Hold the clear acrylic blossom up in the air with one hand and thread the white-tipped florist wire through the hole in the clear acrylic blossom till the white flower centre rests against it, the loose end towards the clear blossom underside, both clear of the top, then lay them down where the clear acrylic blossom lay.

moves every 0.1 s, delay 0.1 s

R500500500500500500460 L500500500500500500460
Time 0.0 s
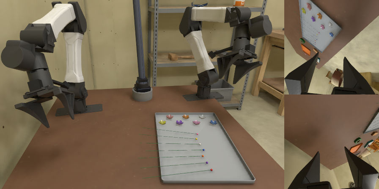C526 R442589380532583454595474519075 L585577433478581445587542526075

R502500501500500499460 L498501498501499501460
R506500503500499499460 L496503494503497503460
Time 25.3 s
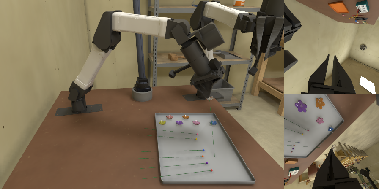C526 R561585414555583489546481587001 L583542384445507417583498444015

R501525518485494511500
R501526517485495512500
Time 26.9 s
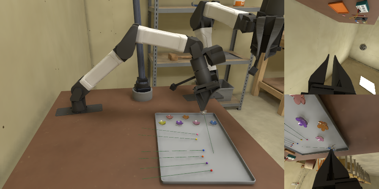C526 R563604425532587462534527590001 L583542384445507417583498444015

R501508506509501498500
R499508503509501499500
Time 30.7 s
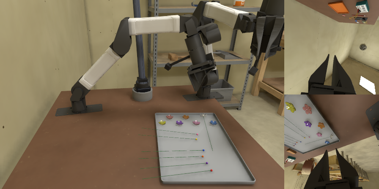C526 R557586434533590473534515593025 L583542384445507417583498444015

hold
hold
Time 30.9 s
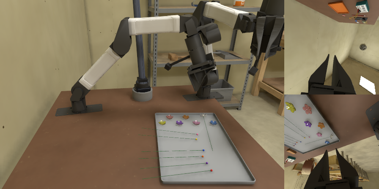C526 R557586434533590473534515593025 L583542384445507417583498444015

hold
hold
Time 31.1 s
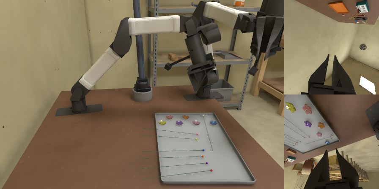C526 R557586434533590473534515593025 L583542384445507417583498444015

hold
hold
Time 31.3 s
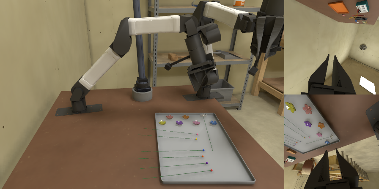C526 R557586434533590473534515593025 L583542384445507417583498444015

hold
hold
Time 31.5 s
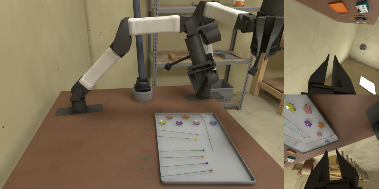C526 R557586434533590473534515593025 L583542384445507417583498444015

hold
hold
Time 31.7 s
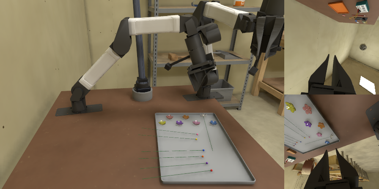C526 R557586434533590473534515593025 L583542384445507417583498444015

hold
hold
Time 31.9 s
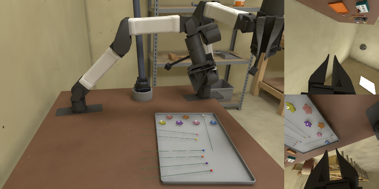C526 R557586434533590473534515593025 L583542384445507417583498444015

hold
hold
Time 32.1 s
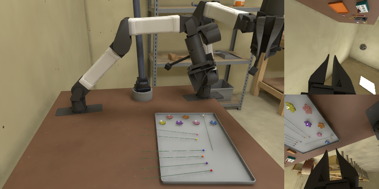C526 R557586434533590473534515593025 L583542384445507417583498444015

hold
hold
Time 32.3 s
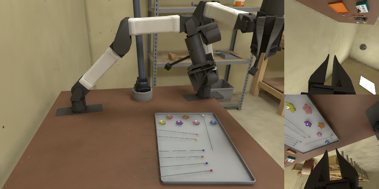C526 R557586434533590473534515593025 L583542384445507417583498444015

hold
hold
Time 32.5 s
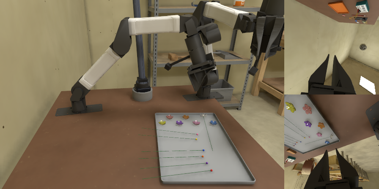C526 R557586434533590473534515593025 L583542384445507417583498444015

hold
hold
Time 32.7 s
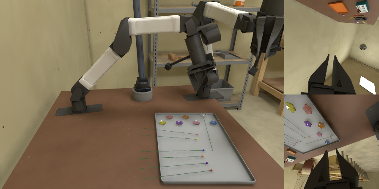C526 R557586434533590473534515593025 L583542384445507417583498444015

hold
hold
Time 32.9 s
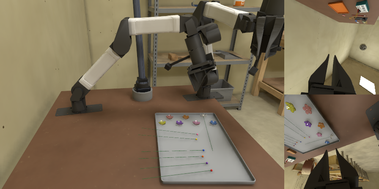C526 R557586434533590473534515593025 L583542384445507417583498444015

hold
hold
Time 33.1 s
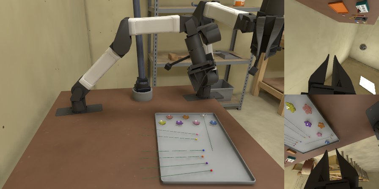C526 R557586434533590473534515593025 L583542384445507417583498444015

hold
hold
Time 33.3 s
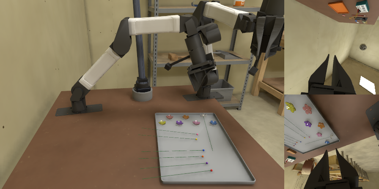C526 R557586434533590473534515593025 L583542384445507417583498444015

hold
hold
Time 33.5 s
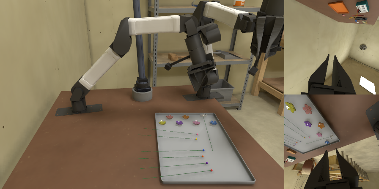C526 R557586434533590473534515593025 L583542384445507417583498444015

hold
hold
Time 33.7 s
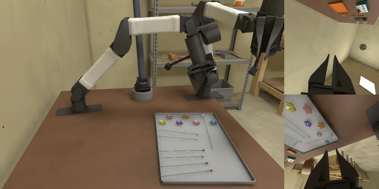C526 R557586434533590473534515593025 L583542384445507417583498444015

hold
hold
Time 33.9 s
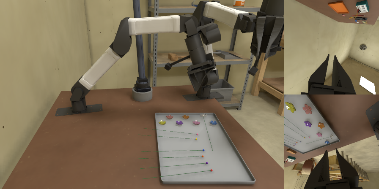C526 R557586434533590473534515593025 L583542384445507417583498444015

hold
hold
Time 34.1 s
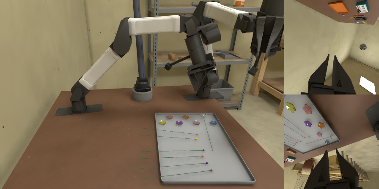C526 R557586434533590473534515593025 L583542384445507417583498444015

hold
hold
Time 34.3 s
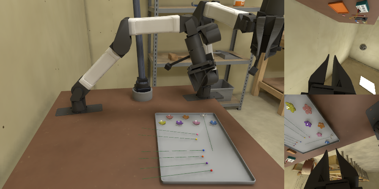C526 R557586434533590473534515593025 L583542384445507417583498444015

hold
hold
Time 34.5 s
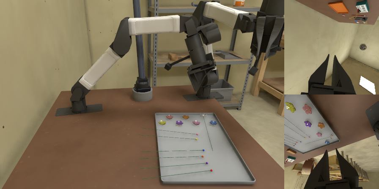C526 R557586434533590473534515593025 L583542384445507417583498444015

hold
hold
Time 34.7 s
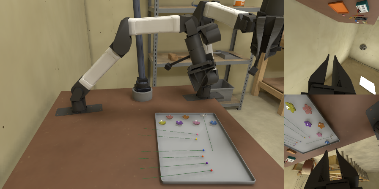C526 R557586434533590473534515593025 L583542384445507417583498444015

hold
L500500500
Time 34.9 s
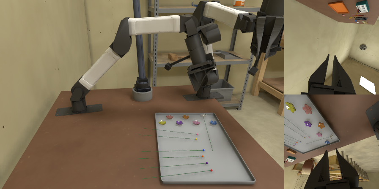C526 R557586434533590473534515593025 L583542384445507417583498444015

hold
hold
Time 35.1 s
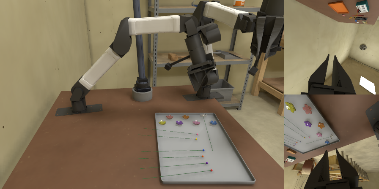C526 R557586434533590473534515593025 L583542384445507417583498444015

hold
hold
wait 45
done
